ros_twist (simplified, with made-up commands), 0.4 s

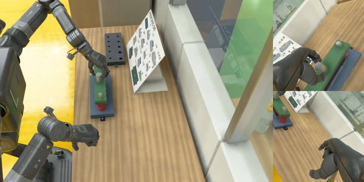R 371 -272 220, 0 0 -100, 91 42 0, 47, tips 15 4 124, 15 90 125, 6 43 74, -10 40 66, -21 39 60. L 427 160 161, -1 0 -100, -90 43 1, 37, tips 15 -21 124, 24 -73 125, 7 -73 125, -10 -40 66, -21 -39 60. Base. Camera 476 -871 1163, 10 67 -74, 99 -13 1

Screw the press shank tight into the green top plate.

right_twist: {linear: {x: 0.000, y: 0.000, z: 0.000}, angular: {x: 0.00, y: 0.00, z: 0.00}}
right_gripper: {position: 0.048}
right_thumb: {thumb_x: 0.000, thumb_y: 0.000, thumb_z: 0.000}
right_index: {index_x: 0.000, index_y: 0.000, index_z: 0.000}
right_middle: {middle_x: 0.000, middle_y: 0.000, middle_z: 0.000}
right_ring: {ring_x: 0.000, ring_y: 0.000, ring_z: 0.000}
right_little: {little_x: 0.000, little_y: 0.000, little_z: 0.000}
left_twist: {linear: {x: 0.002, y: 0.001, z: 0.002}, angular: {x: 0.00, y: -0.01, z: 1.91}}
left_gripper: {position: 0.038}
left_thumb: {thumb_x: 0.000, thumb_y: 0.000, thumb_z: 0.000}
left_index: {index_x: 0.000, index_y: 0.000, index_z: 0.000}
left_middle: {middle_x: 0.000, middle_y: 0.000, middle_z: 0.000}
left_ring: {ring_x: 0.000, ring_y: 0.000, ring_z: 0.000}
left_little: {little_x: 0.000, little_y: 0.000, little_z: 0.000}
cmd_vel: {linear: {x: 0.000, y: 0.000}, angular: {z: 0.000}}
